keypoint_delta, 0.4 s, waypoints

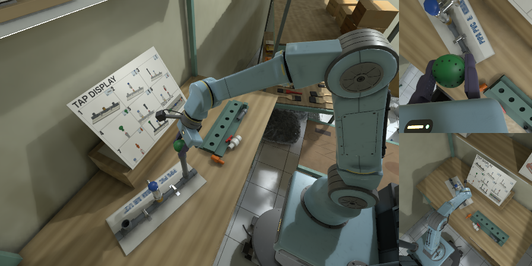R -94 483 377, -51 83 -22, -40 0 92, 42. Camera 723, -3 76 65, 100 4 0

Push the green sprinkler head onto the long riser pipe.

R500510499496501512504500495
